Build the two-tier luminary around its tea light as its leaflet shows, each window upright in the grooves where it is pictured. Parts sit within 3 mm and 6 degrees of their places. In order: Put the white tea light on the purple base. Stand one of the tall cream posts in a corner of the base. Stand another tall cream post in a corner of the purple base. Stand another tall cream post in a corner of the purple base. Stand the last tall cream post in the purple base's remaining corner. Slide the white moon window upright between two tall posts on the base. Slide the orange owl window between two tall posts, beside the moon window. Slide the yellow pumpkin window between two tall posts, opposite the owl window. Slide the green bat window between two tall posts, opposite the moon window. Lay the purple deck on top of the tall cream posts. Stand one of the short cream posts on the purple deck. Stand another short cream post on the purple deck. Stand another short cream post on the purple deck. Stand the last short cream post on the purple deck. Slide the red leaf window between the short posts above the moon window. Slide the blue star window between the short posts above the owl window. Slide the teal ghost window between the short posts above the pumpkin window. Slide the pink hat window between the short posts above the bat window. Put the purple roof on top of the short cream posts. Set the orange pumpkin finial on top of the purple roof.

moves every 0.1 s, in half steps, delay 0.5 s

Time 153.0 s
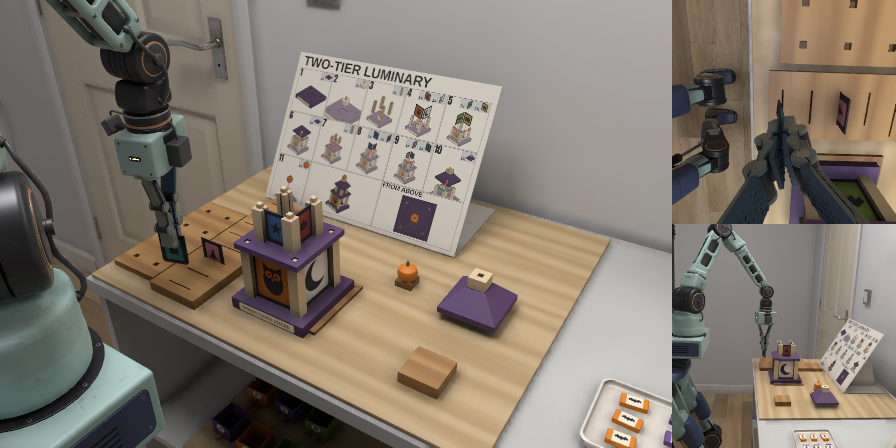C531 R430627458500600501523499597001e405491405

R510470502500462500500
R511472500500464500500
R513474502500462500500
R514474500500462500500
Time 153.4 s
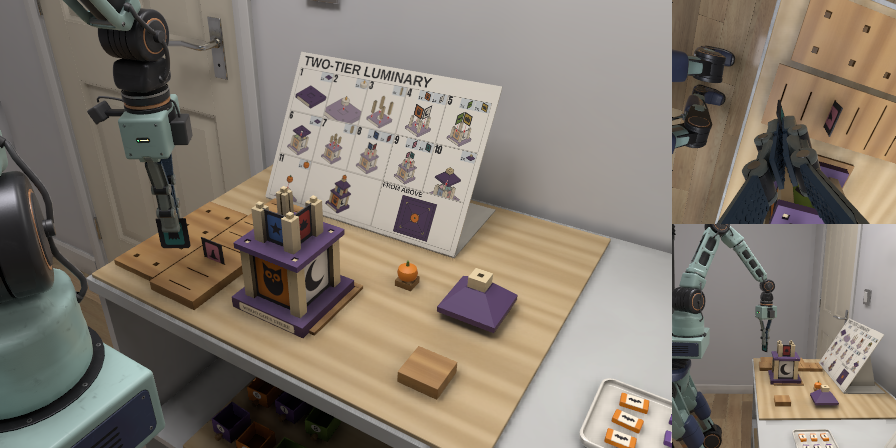C531 R432620458501600500495500600001e409488400

R517474500499464499500
R517476500499462499500
R520478500499462501500
R520478500499462501500
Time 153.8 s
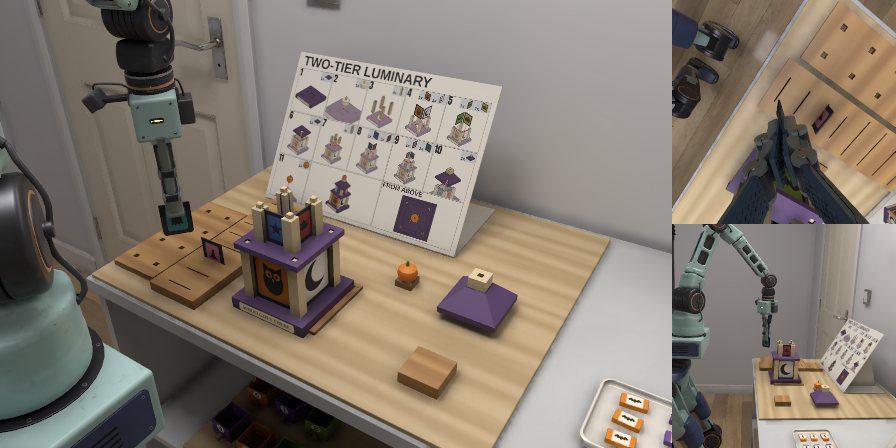C531 R434614458500600501467499594001e412486396

R523478501500464500500
R523480501500464500500
R523480501500462500500
R525482501500462500500
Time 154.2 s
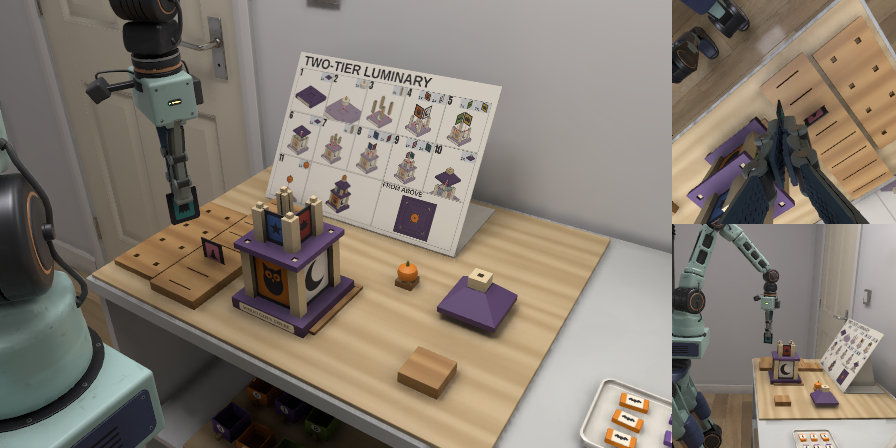C531 R438609458500600500442500581001e415485393

R527482502500462500500
R528484501500462500500
R531484501499462499500
R531484501499464499500
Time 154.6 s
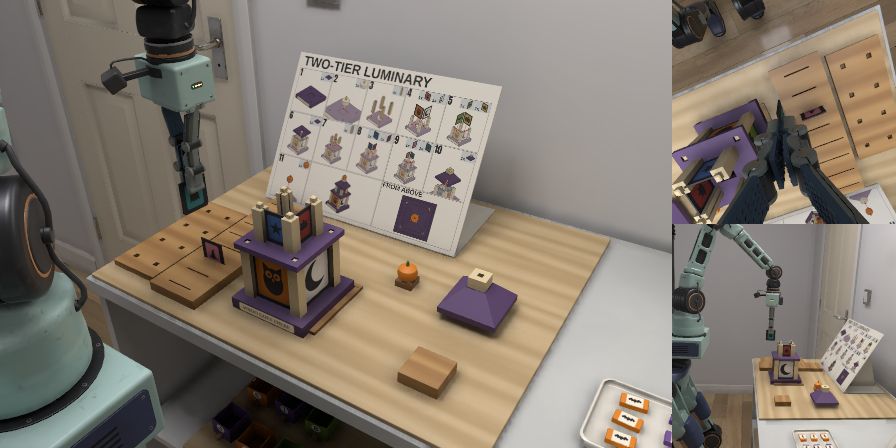C531 R443604458500600500421500562001e418484391

R531486501500464500500
R532488502501462499500e504500502
R534488501501462499500e504502504
R531488501500464500500
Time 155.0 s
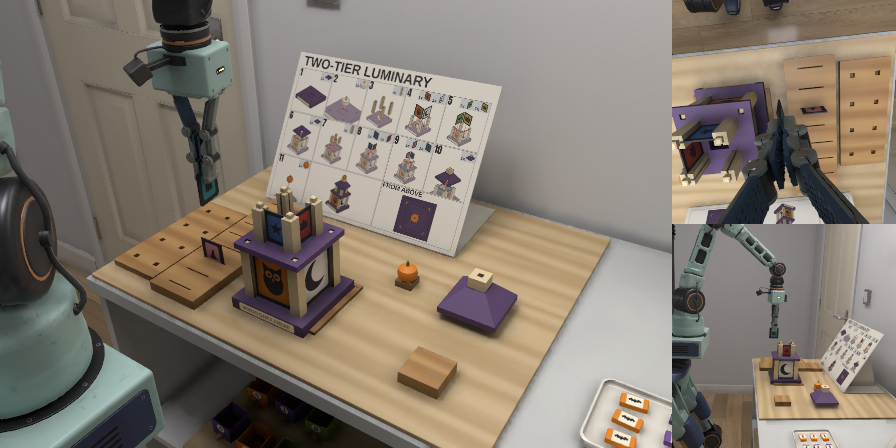C531 R449600458500600500407500536001e420484390

R534486501500462500500
R535486502500462500500
R534488501499462499500
R534488501500462500500
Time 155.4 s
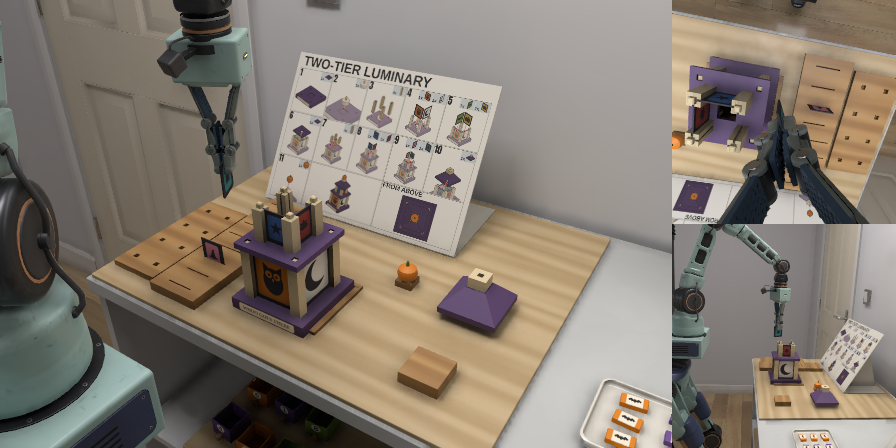C531 R456598459500600500401500512001e422484390

R534488501500464500500
R535486502500464500500
R534486501500462500500
R534488501500462500500
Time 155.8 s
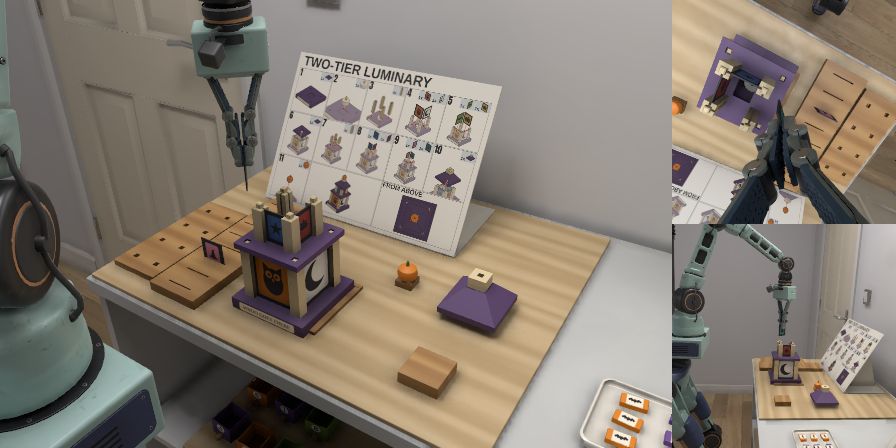C531 R464594459500600500402500480001e424484391

R534488501501462499500
R534488501501462499500
R533488499499462499500
R528496501499464499500
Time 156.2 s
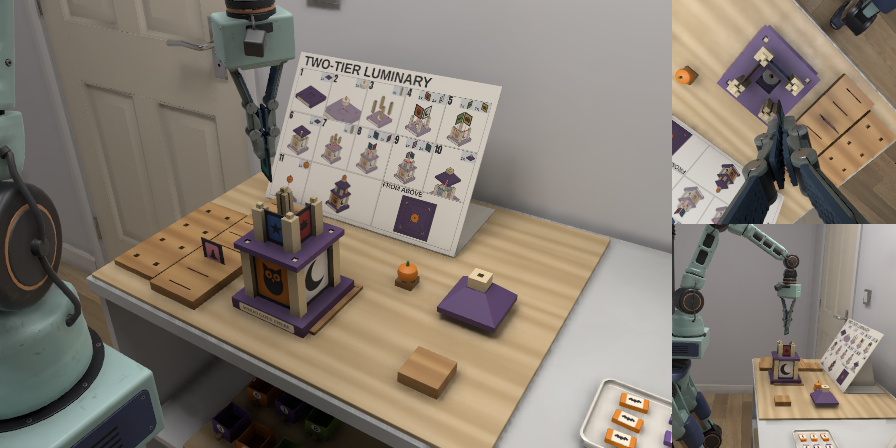C531 R471591459500600500411500454001e427485392

R518508502500468500500
R510518502500476500500
R503522500501488499500
R500516500501496499500
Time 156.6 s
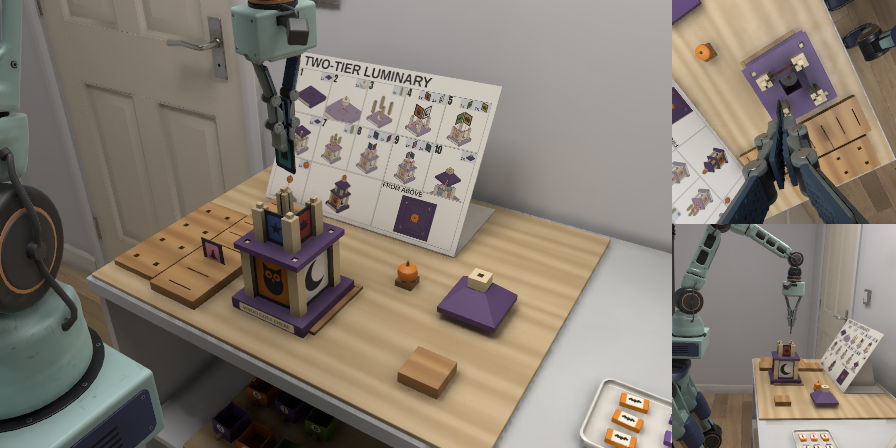C531 R479589459500600500428500430001e430485393

hold
hold
R499514496499500501500
R499526493
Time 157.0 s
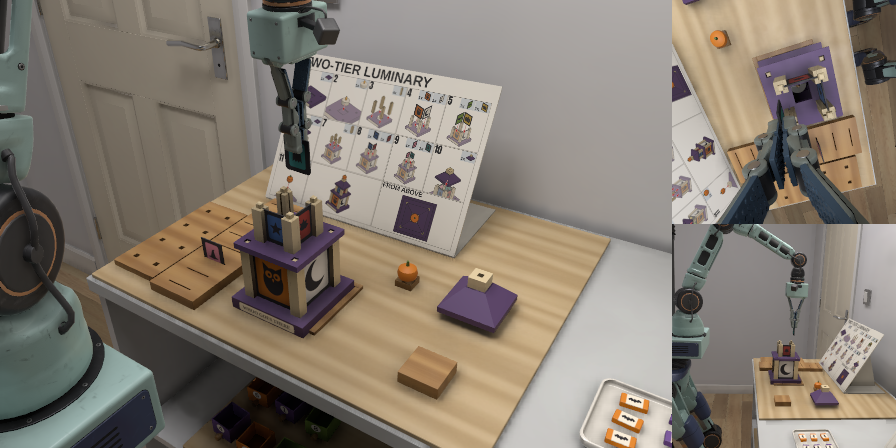C531 R481591459500600500442500419001e432486395

R500530494
R500524497
R500520500
R500518500
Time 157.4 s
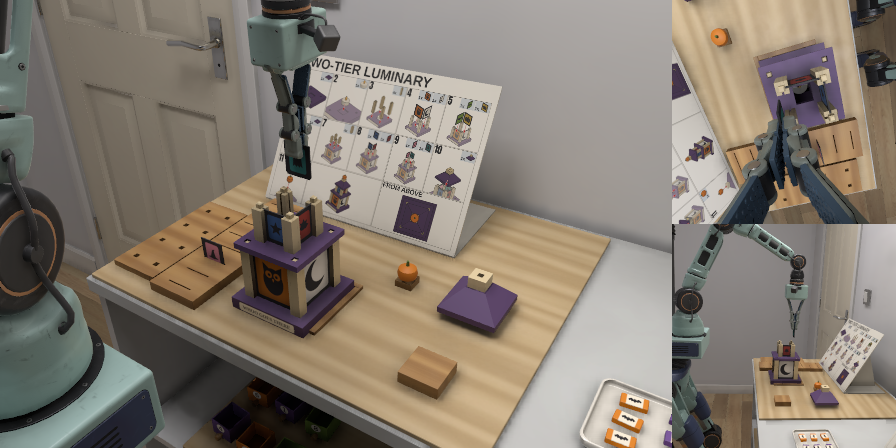C531 R481594459501600500442500418001e432487395

R500516500
R500514500
hold
hold
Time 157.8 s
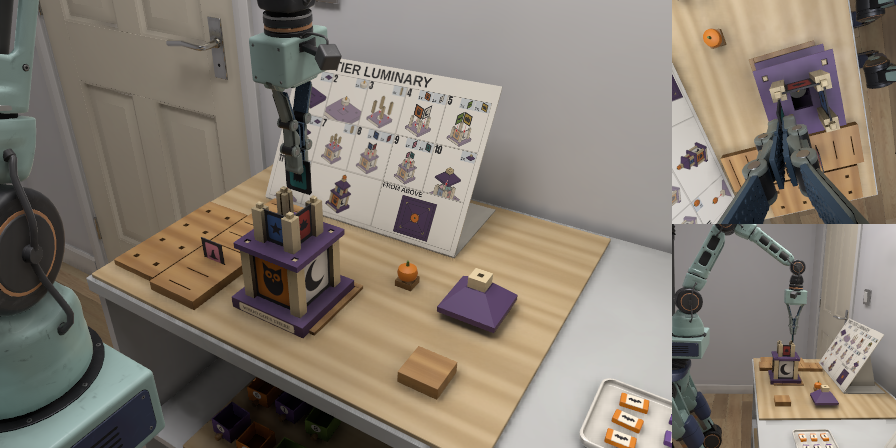C531 R481599458500600500442500418001e433488397

R500500500
R500500500500498500500
hold
hold
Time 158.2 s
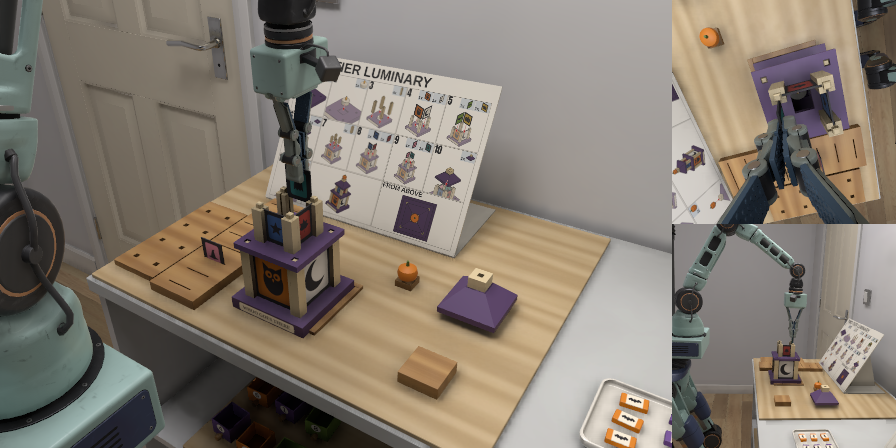C531 R481602458500600500442500418001e434488399

R500518500
R500536500
R500548500e504512524
R500548500e502514526
R500538500
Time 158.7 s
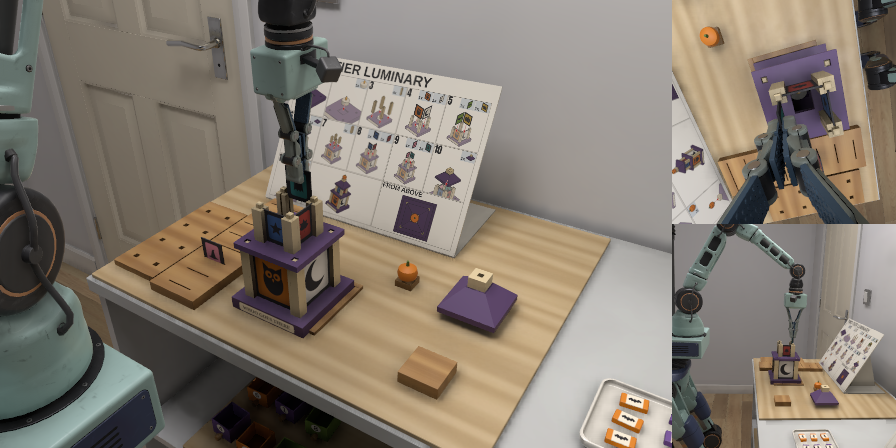C531 R481602458500600500443500418001e434488398

R500524500
R500510500
hold
hold
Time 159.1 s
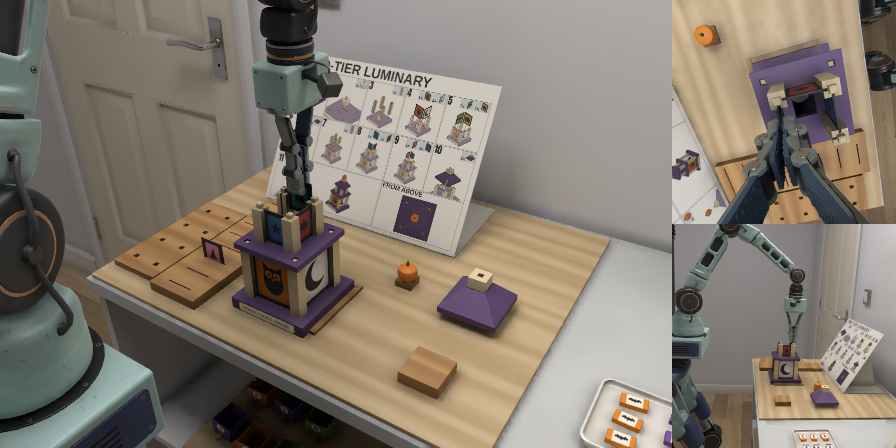C531 R481609458500600499443500418001e435490402

R499504499500500500511
hold
R500502500
hold
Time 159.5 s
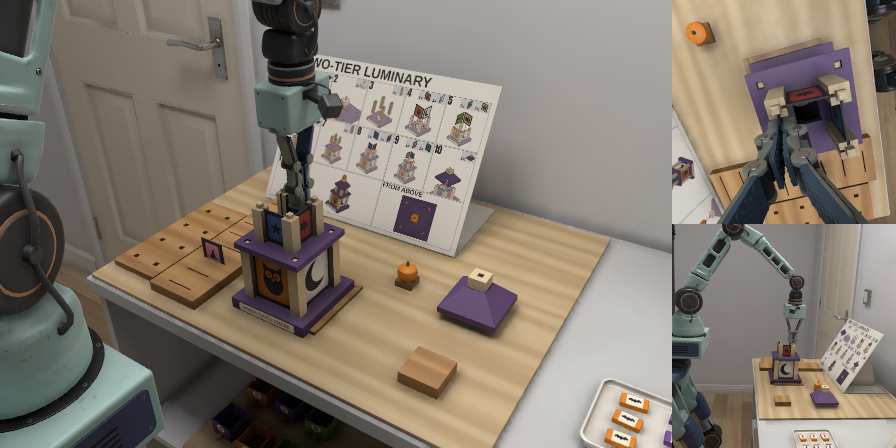C531 R481614458500600500443500418001e435492405

R500488500
R500472500
R499452501
R496438501
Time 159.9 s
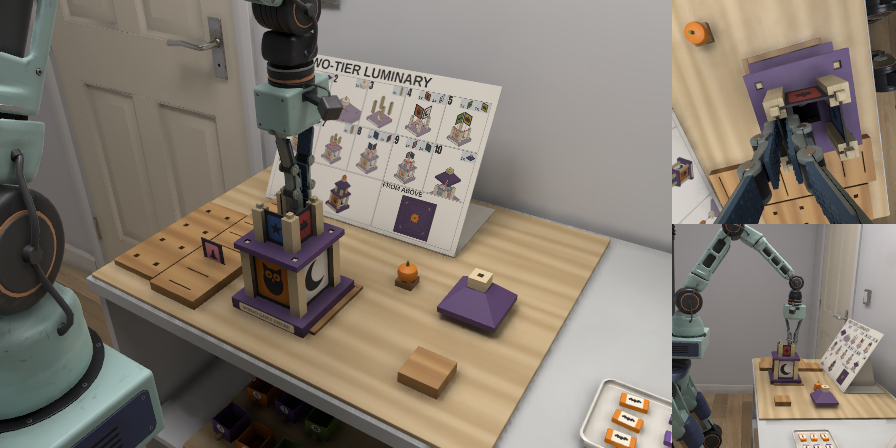C531 R481615458500600500443500418017e436492405

R476444509
R444466523
R419498534
R410526539
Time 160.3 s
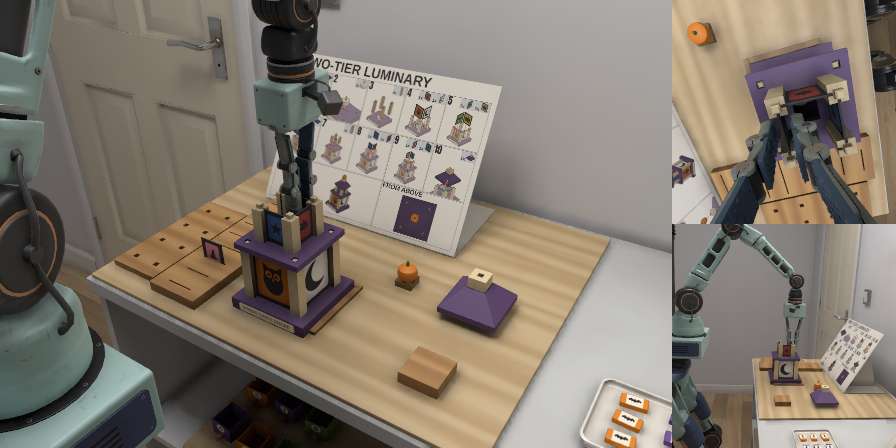C531 R481610458500600500443500418017e434490402

R410542539
R411546538
R417556532e472516538
R426570529
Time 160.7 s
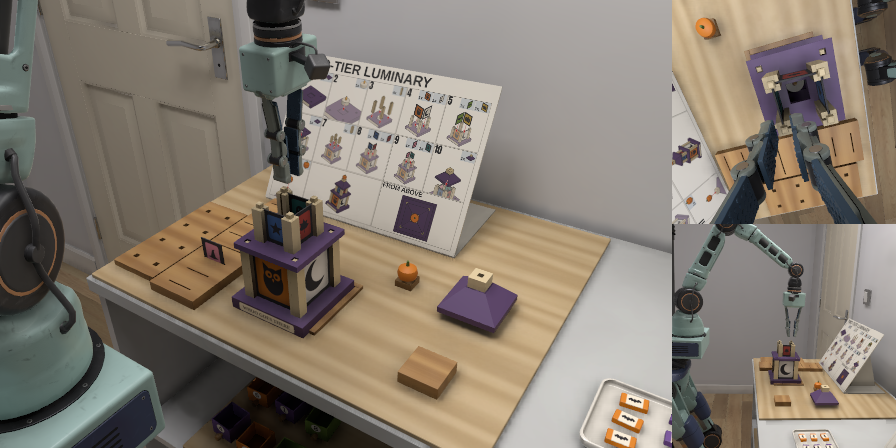C531 R473601462500600500443500418017e430487398

R444582523
R463590516
R480582508
R493562504
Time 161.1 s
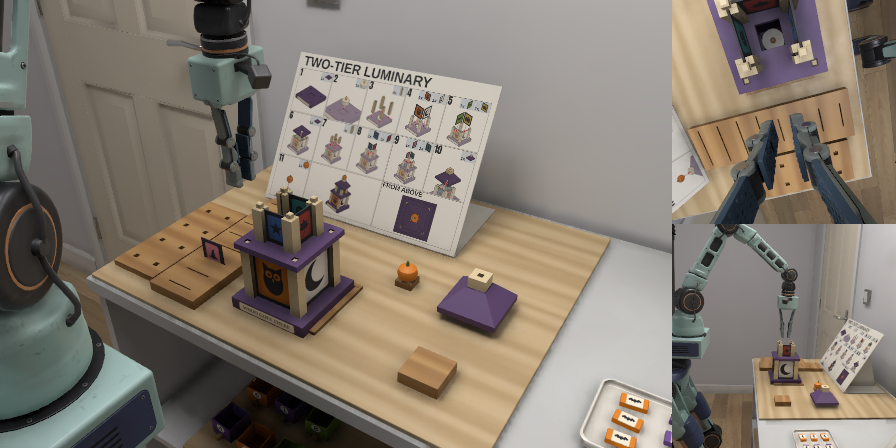C531 R456608469501600500443500418017e426489403

R500534500
hold
R500502500
R500500500
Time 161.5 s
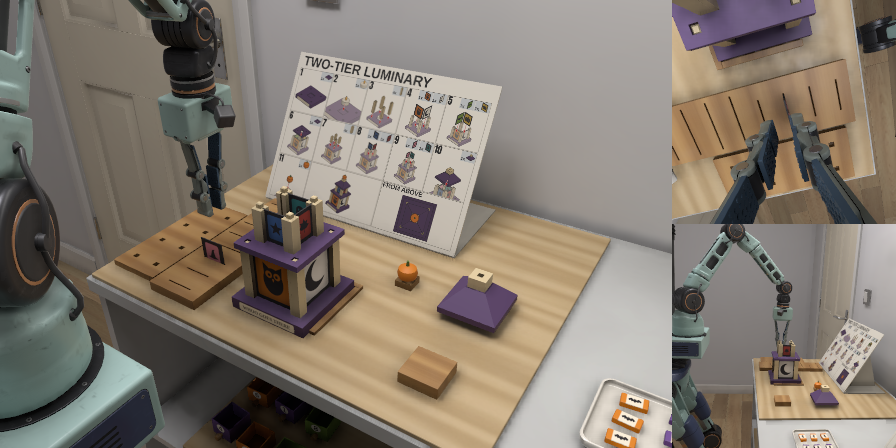C531 R443625474501600499443500418017e422496414

hold
R500508500
R499524501
R499536501
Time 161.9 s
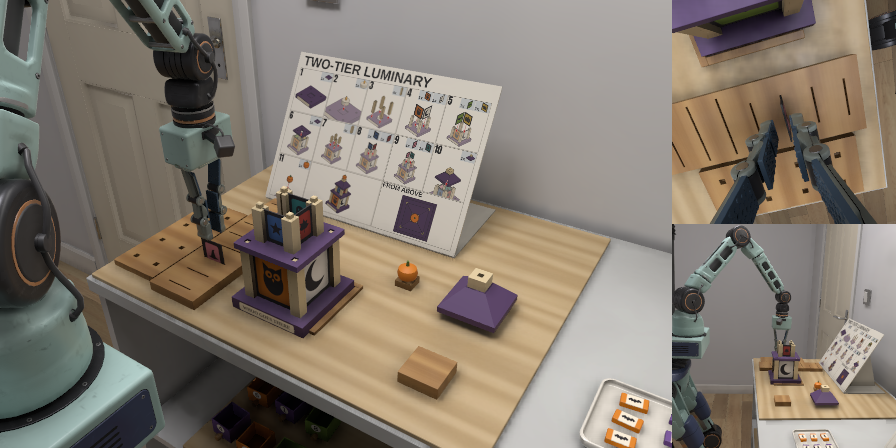C531 R442634475500600500443500418017e423499419

R500540500
R500530500
R500514500
hold
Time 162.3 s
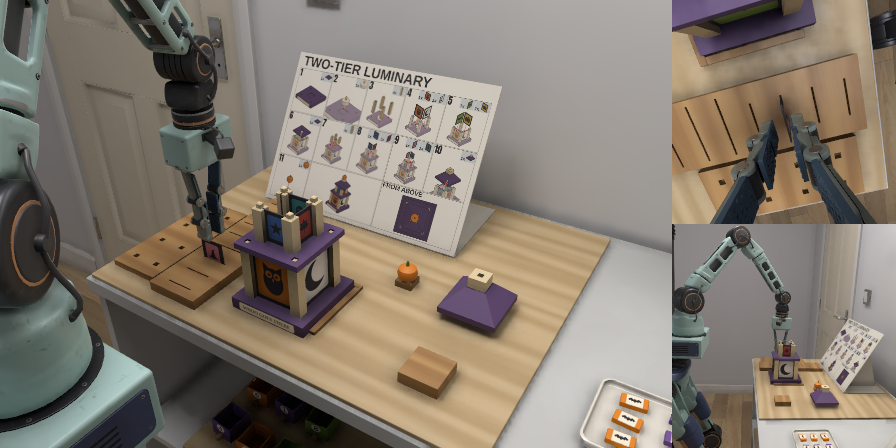C531 R442637475500600500443500418017e423501420

hold
R500500500500500500483
hold
hold
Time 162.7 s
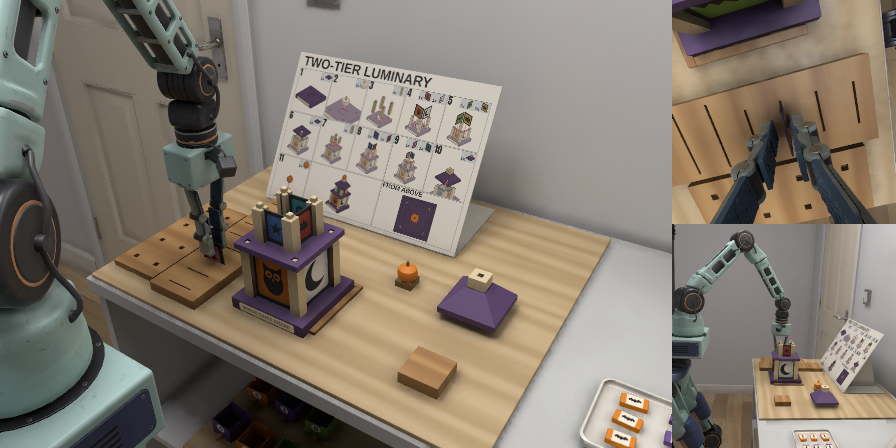C531 R442643475500600500443500418017e424504423

hold
hold
hold
R501496501
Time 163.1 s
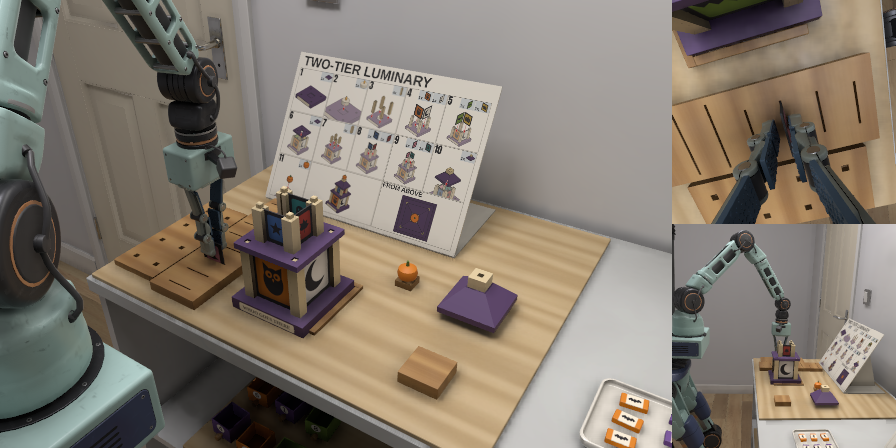C531 R442643475500600500443500418003e424504424

R501480501
R501462501501502499500
R501452501501512499500e482476473
R501452499500524500500e481478474
R504452496499534501500e485480476
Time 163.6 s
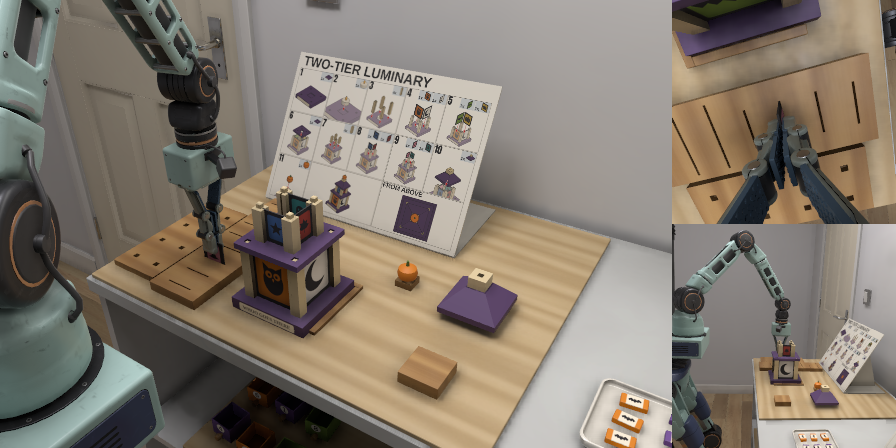C531 R442643475500600500443500418001e424504424

R509450495499538501500
R512450492500538500500
R516452490499538499500
R517454489497538500500
